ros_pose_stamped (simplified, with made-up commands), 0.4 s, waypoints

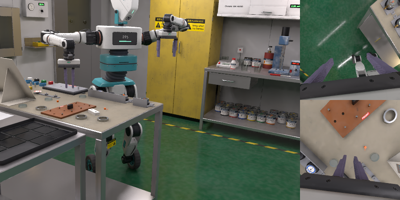R 380 -494 92, 0 1 -100, -32 -95 -1, 28. L 382 219 272, 0 0 -100, 0 -100 0, 128. Base. Camera 2217 -1032 512, -82 51 -25, 51 86 5
right_pose: {position: {x: 0.3803, y: -0.4936, z: 0.0920}, orientation: {x: -0.986, y: 0.164, z: 0.001, w: 0.003}}
right_gripper: {position: 0.0276}
left_pose: {position: {x: 0.3820, y: 0.2193, z: 0.2721}, orientation: {x: 1.000, y: 0.000, z: 0.000, w: 0.000}}
left_gripper: {position: 0.1280}
base: {forward: 0.0000, left: 0.0000, turn_left: 0.000}

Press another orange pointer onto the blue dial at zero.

right_pose: {position: {x: 0.3928, y: -0.5534, z: 0.0829}, orientation: {x: -1.000, y: 0.010, z: -0.001, w: 0.001}}
left_pose: {position: {x: 0.3820, y: 0.2193, z: 0.2722}, orientation: {x: 1.000, y: 0.000, z: 0.000, w: 0.000}}
